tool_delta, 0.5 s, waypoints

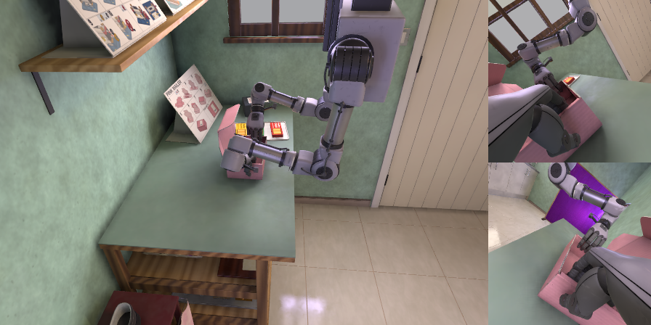R 40 799 1285, -2 99 -14, -15 -14 -98, 10, tips 15 30 124, 21 55 123, 5 55 123, -12 43 56, -28 40 51. L -2 803 1070, 10 95 29, -29 31 -91, 21, tips 15 -28 124, 22 -65 125, 5 -65 125, -12 -65 122, -32 -65 109. Base. Camera 1653, -2 58 81, 100 4 0

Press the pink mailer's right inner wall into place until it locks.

R500499509500500500490t501515495i500498499m500498500r500499501l500499500 L500500500500500500499t500500500i500499500m500500500r500500500l500500500 B500500500
